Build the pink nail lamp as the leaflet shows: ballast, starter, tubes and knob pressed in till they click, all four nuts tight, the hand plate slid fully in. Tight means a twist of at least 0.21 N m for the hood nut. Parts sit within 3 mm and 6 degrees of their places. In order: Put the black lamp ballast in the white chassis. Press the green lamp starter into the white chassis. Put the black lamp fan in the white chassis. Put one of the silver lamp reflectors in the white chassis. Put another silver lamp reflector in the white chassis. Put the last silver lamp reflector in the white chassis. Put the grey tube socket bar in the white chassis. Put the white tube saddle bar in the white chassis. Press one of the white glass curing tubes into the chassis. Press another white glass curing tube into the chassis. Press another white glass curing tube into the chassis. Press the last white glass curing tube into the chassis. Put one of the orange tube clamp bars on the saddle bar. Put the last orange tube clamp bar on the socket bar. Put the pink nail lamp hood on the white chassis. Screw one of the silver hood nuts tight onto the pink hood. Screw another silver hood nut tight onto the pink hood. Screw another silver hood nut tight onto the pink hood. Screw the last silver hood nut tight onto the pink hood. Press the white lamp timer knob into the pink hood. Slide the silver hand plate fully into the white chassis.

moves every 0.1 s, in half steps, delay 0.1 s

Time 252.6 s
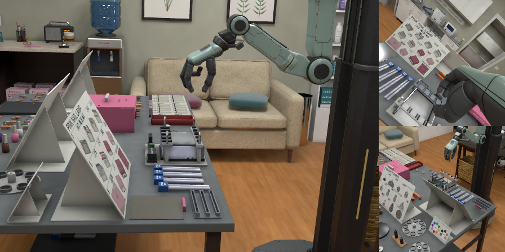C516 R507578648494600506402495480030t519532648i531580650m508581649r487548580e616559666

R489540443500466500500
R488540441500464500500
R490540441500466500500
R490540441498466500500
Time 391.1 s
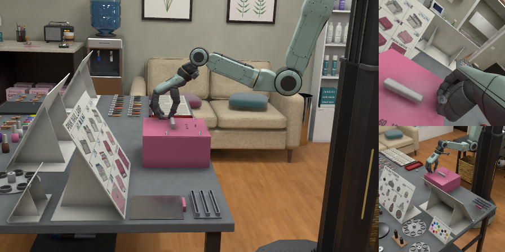C516 R478611675500600499400500507019t514537648i528573649m505576649r484572645e591572668

hold
Rt514518495i498492497m500494497
Rt512518495i499490497m500496498
Rt509513497i499492498m500497499
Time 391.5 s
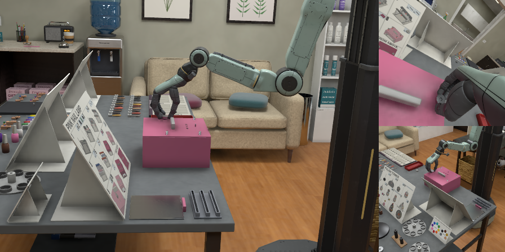C516 R478610676500600500401500516020t517536648i527576650m506574649r484572645e592572668

Rt502505499i500497499m500499500
Rt499500500i501500500m500501500
Rt500499500i500501500m500501500r500501500
Rm500501500r500502500
Rt501499500i500501500m500501500
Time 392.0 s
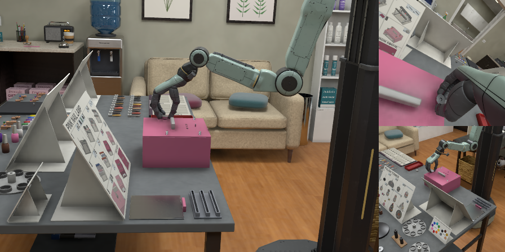C516 R477610676500600500401500517022t516534648i528577650m505575649r484572645e591572668

Rt501497500i500504500m500503500r500504500
Rt502496500
Ri500504500
Rt502496500i500504500
Rt502497501
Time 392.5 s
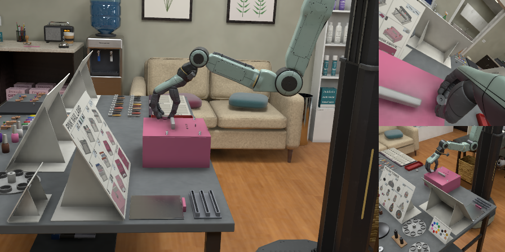C516 R477611676500600500401500517027t516532647i528579649m505578649r483576645e591572668

R502506504t502497501i500503501
R501506508500496500500t503499501i500500501m500502500r500505500
R501506506500478500500t502502500m500501500
R502506504500458500500t501508499i499497499m500499500
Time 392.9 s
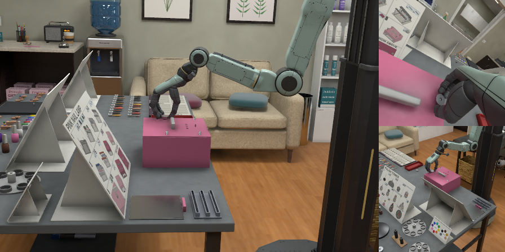C516 R477610676500600500401500516030t519531648i528582650m505579649r483577645e591572668

R502506502500446500500t501511498i500495498m500498499
R502506502500442498500t501512497i500494498m500495499r500495500
R498506502500442500500t501519494i500490497m500493498
R498504502500444500500t500523492i499486496m500493498
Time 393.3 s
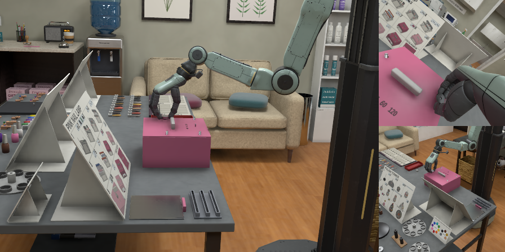C516 R478611676500600500402500478022t522537647i527580649m505577649r483580645e588571671

R498504504500464500500
R496504502500490500500t498522492i500486496m501494498r500498500
R498504502500512500500t496522492
R498504502500528500500
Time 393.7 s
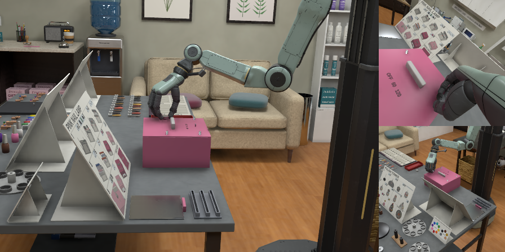C516 R478611676500600500411500454018t525539647i527579648m505574648r483576645e584569674

R496504500500534500500t496522492
R496504502500534500500
R496504504502534500500
R494504503502534500500
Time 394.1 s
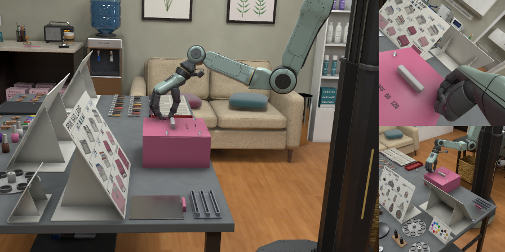C516 R478611676500600499403500475018t520539647i528578648m505575649r483574645e588571671

R493504505500536502500
R495504506500536502500t504523492i498488497m500493498
R495504508502536500500t506524492
R495504508502534500500
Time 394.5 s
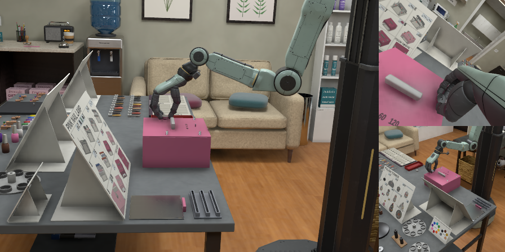C516 R478611675500600499400500501018t515538647i529577648m505575649r483574645e591572669

R495504506502520500500t508524492
R496504504
hold
R496504504500502500500t510524492
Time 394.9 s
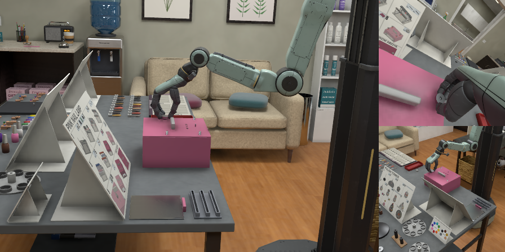C516 R478611676500600500401500516018t516538647i528577649m505574649r483574645e592572668

hold
Rt508519494i499491497m500496498
Rt502507498i499497499m500499499
Rt499500500i500501500m500501500
Rt499499500r500501500
Ri500501500m500502500r500502500
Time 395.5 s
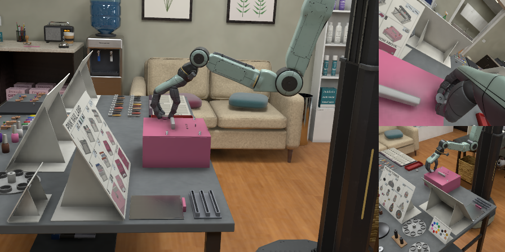C516 R478611676500600500401500517020t516536647i528578649m505574648r483574645e592572668

Rt499500500i500501500
Rt499500500i500502500m500502500r500502500
R498504498
R500504496500496500500
R500504496500476500500
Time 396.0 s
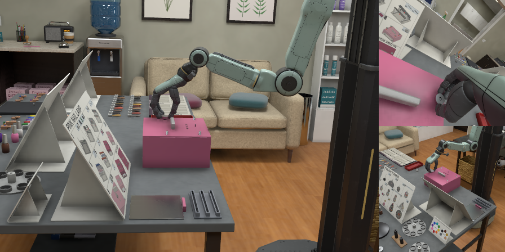C516 R477611676500600500402500517023t515535647i528580649m505576648r483577645e591572668

R500504498500456500500
R498504500500448500500t501499499
R498506502500444500500t504497501i499502501m500501501r500499500
R500504502500440500500t504497501i499499501m500498501r500496500
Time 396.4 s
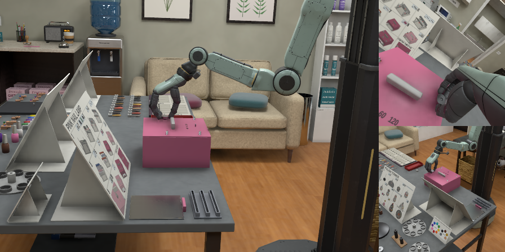C516 R478611675500600500401500489024t516534647i528580649m505576648r483577645e590571670

R500504502500442500500t502497501i499495501m500497501
R500506502498466500500t501499501i500495501m500499501r500499500
Rt501511498i500497499m501499499
R504506500500512498500t502523494i500492497m501496498
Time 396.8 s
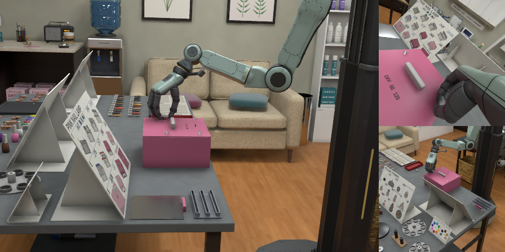C516 R477610675499600500411499454026t520531648i527578650m505574650r483574645e584569673

R502506500500528498500t503531490i500488495m501493497
R498506498500534500500t503526491m500492497
R498504500500534500500t504526492i499487496m500490497r500498500
R498504500500534500500t505526491m500490496
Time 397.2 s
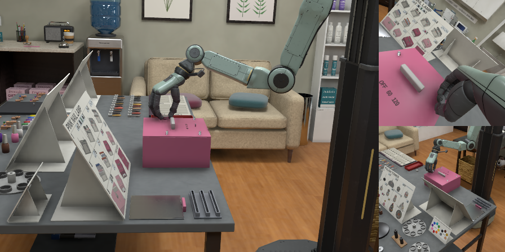C516 R478611676500600500405500469020t518536647i528576649m505575649r483575645e587570672

R496504500502536500500t507526491
R496504502502536502500
R498504504500536502500
R496504504500536500500t511526491
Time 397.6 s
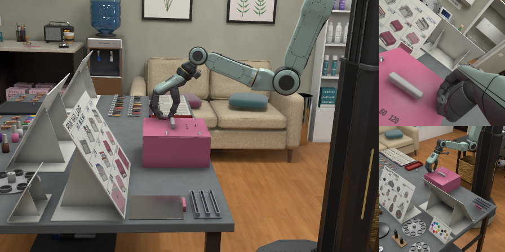C516 R478611675500600500400500495018t514537647i528574649m505575649r483573645e591571669

R495504506500534500500
R497504506502522500500t514527491m501489496
hold
Rt513527491i499487496m501492497
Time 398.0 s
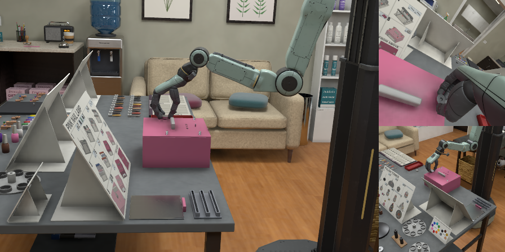C516 R478611676500600500401500516018t514537647i527575649m505573649r483573645e592572668

hold
Rt510521494i499490497m500494498
Rt503507498i500497499m500498499
Rt500499500i500501500m499500500
Rm500501500r500501500
Ri500501500r500502500
Rt501500500i500501500m500501500
Rt501497500i500504500m500503500r500504500
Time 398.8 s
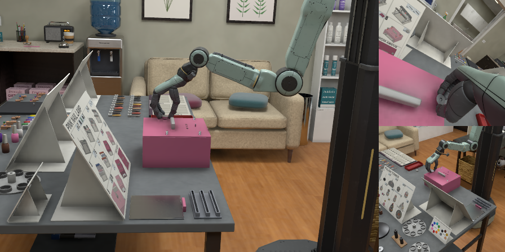C516 R477611676500600500401500517022t514535647i528577649m505575649r483574645e592572668

Ri500504500m500504500
Rt502497500i500504500m500502500
Rt502497501
Ri500503501
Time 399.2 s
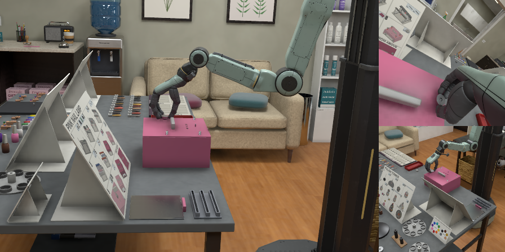C516 R477611676500600500401500517027t514533647i528580649m505578649r483578645e592572667

R500506500
R502508500500496500500
R502508500500478500500i500501500
R502508500500460500500
R502508500500450500500t500497500
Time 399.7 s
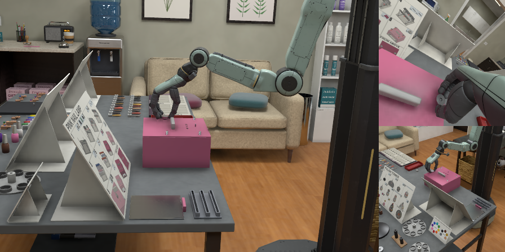C516 R477611676500600500400499510028t516533647i527582649m505578649r483578645e591572668

R500508502500446498500i500499500
R500508504500444498500i500498500
R502508502498442500500t503500502i500500501m500502501r500502500
R502508500498440500500t503505502i500497501m500498501r500499500
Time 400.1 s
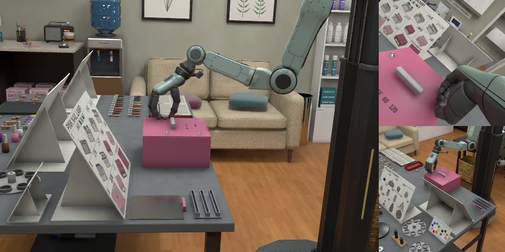C516 R477611675500600501405500470030t516531647i527581649m505578649r483578645e587570671

R502508502500442498500i500494500m500496500r500495500
R500510502500464498500t500497500i500495500m500494500r500495500
R498510504498490500500i500495500r500496500
R498510502500514500500i500496501m500499500
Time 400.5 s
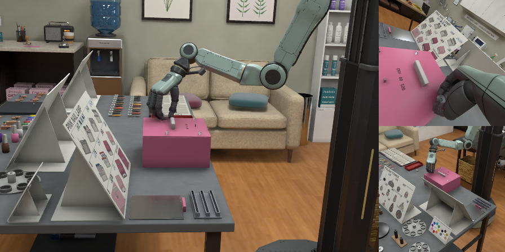C516 R478610675500600500423500436023t522534649i527576650m505575650r483574645e579567675

R502510502500530500500t498508498i500499499m500499499r500497500
R502510502500536500500t500522495i499495498m500496498
R500510502500538500500t503532491i499490496m501493497
R500508500502538500500t505530490i499487495m501491496
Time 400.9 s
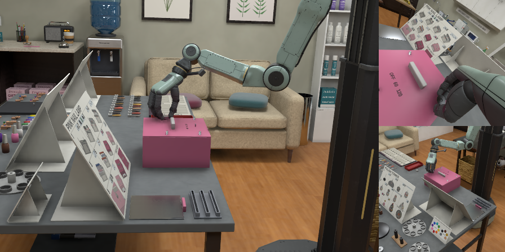C516 R478611675500600500413500451021t519534648i527574649m505574650r483571645e583569674

R498508500502538500500t506530490i499486495m501489496r500499500
R496508500500538500500t506528490m500487495
R496508502500540500500
R498508502500540500500t508529490i500489496
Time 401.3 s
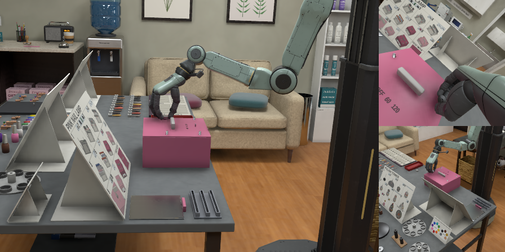C516 R478610674500600500403500478018t517536648i527572649m505576650r483570645e588571671

R498508502500540502500
R496508502502540500500t512528491i499491497
R496508502502536500500
R496508502500524500500t515526491i498492497
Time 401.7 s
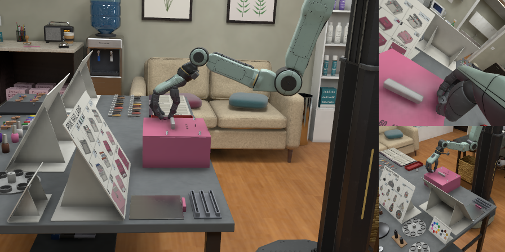C516 R478611674500600500400500507018t514536648i528571648m504576650r483570645e591572668

Rt517526492i498493498m501488496
Rt518525492i499494498m501490497
Rt505521493i499494498m501489497r500499500
Rt496506498i500497499m501493498
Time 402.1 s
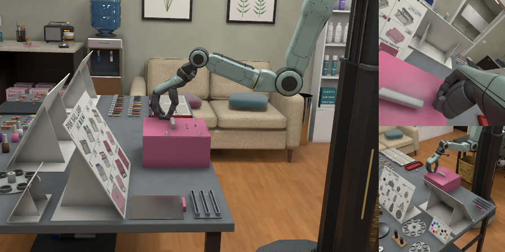C516 R477611674500600500401500516003t531548645i527568648m504574649r483570645e591572667

Rt495494502i499500500m500499500
Rt496490503i500502500m500502500r500501500
Rm500502500r500502500
Rt497493502i500502500m500503500r500502500
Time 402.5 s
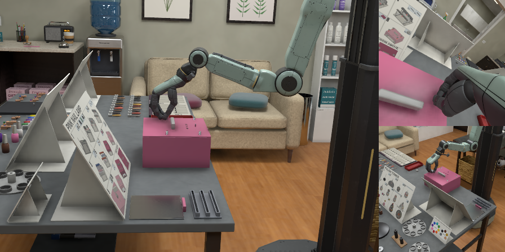C516 R476611674499600500401499517004t532548645i527568648m504574649r483569645e591572667

Rt498496501i500502501r500502500
Rt498494501i500504501m500505501r500504500
Rt494489501i500508501m500507501r500507500
Rt490487502i500511502m501507502r500509500
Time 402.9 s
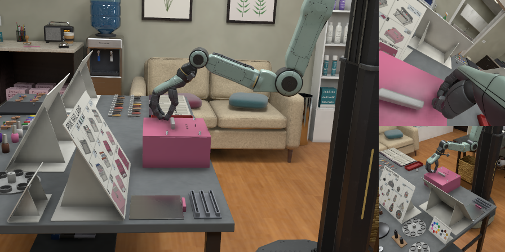C516 R477611674500600500401500517012t531542647i527571648m504577649r483572645e591572667

Rt488488502i500512502m501506502r500507500
R500506504t489491501i500510501m501505501
R501508506t492494500i500509501m501504501
R501508508500496500500t497499500
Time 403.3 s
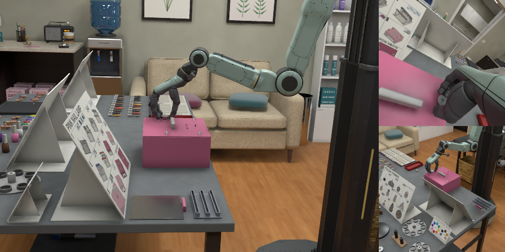C516 R477611674500600500401500517034t518528649i527581649m505582650r483581645e591572667

R503508508500478500500t501501500
R501508506500460498500t503509499i500497499m500498499
R500510504500450498500t503518496i500490498m500495498
R500510502500446500500t503527493i500484497m500492498
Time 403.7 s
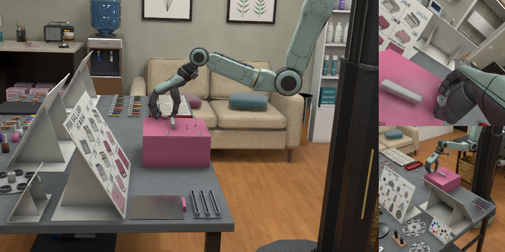C516 R477610675500600500400500501037t519529648i527586650m506584650r483582645e591571669

R500508502500444500500t502524493i500487497m500494498r500498500
R496506502500442500500m500496499
R494506503500440500500t500520493i499492498m500496499
R494506503500442502500t499522492i499490497m500494498r500497500
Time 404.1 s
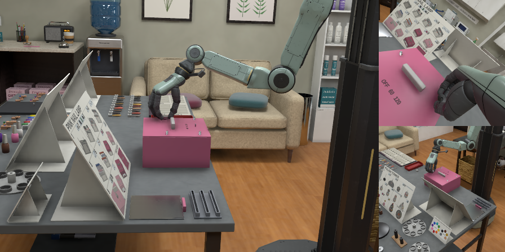C516 R478611675501600500409501459019t523539647i528576648m506578648r483580645e585570673

R494506503500464502500t497522492i499489497m500494499r500497500
R494506501500490500500t495522492i500489497m500496499
R494506501500514500500t493522492
R494506501500530500500
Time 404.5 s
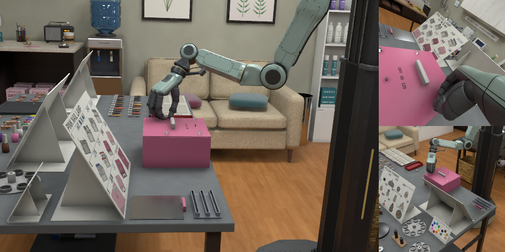C516 R478611675500600500423500436017t527540647i527576648m505576648r483577645e580568676

R494506499502536500500
R494506499502538500500
R492506501500538500500
R492506501500538502500
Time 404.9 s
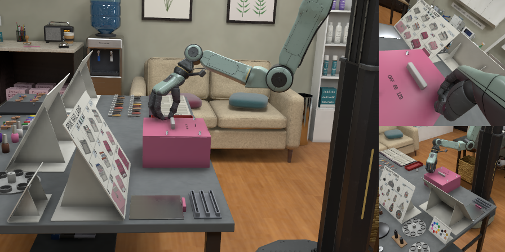C516 R479611675501600500408501461018t520539647i527575648m505578649r483577645e586570672

R492506501502538502500
R492506503502538502500i500493498m500493498
R490506503500538502500
R492506503500538500500t506524492m500491497
